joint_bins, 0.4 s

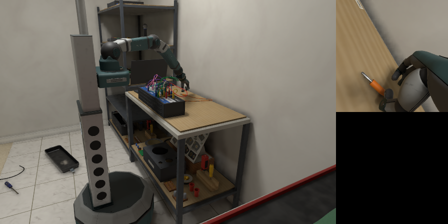R joints -23 76 59 5 -5, 733 293 830, 5 -3 -100, 90 44 3, 12, tips 17 27 106, 17 65 107, 6 43 74. Torso joints 734. Base. Camera -204 -1337 1339, 40 85 -35, 91 -43 0

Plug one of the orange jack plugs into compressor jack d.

126 145 114 124 127 32 128 129 129 128 128 128 129 128 128 128 128 128 128
